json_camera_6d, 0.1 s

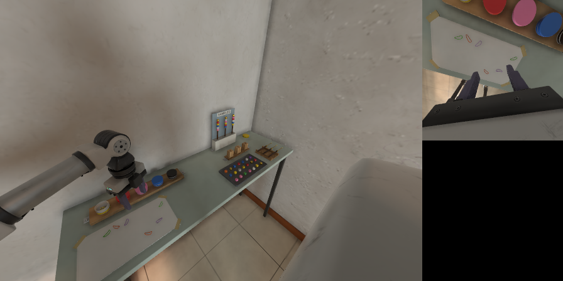R -265 201 494, 0 86 51, 33 -48 81, 60. Base. Camera 551, 0 -86 -51
{"arm": {"position": [-0.265, 0.201, 0.494], "rotation": [-0.944, -0.164, 0.285, 0.329, -0.478, 0.814], "gripper": 0.060}, "base": [0.000, 0.000, 0.000]}

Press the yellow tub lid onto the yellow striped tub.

{"arm": {"position": [-0.265, 0.201, 0.495], "rotation": [-0.944, -0.164, 0.285, 0.329, -0.477, 0.815], "gripper": 0.060}, "base": [0.010, -0.024, -0.012]}
